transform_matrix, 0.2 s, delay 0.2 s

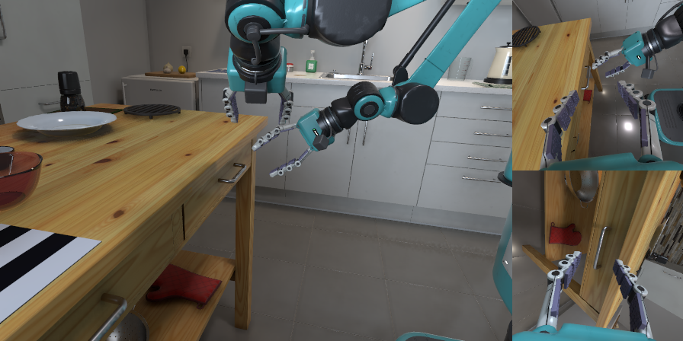R 672 -52 95, 81 0 -59, 59 0 81, 65. L 662 104 229, 15 -75 -64, -98 -20 0, 77. Camera 516 706 348, 22 -91 -35, -97 -25 3
right matrix: -0.003 0.593 0.805 0.672 1.000 0.001 0.004 -0.052 0.002 0.805 -0.593 0.095; gripper: 0.065
left matrix: 0.129 -0.980 0.154 0.662 -0.629 -0.201 -0.751 0.104 0.767 0.000 -0.642 0.229; gripper: 0.077

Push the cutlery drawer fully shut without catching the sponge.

right matrix: -0.003 0.642 0.767 0.627 1.000 -0.002 0.006 -0.052 0.006 0.767 -0.642 0.124; gripper: 0.070
left matrix: 0.129 -0.980 0.154 0.662 -0.630 -0.201 -0.750 0.104 0.766 0.000 -0.643 0.229
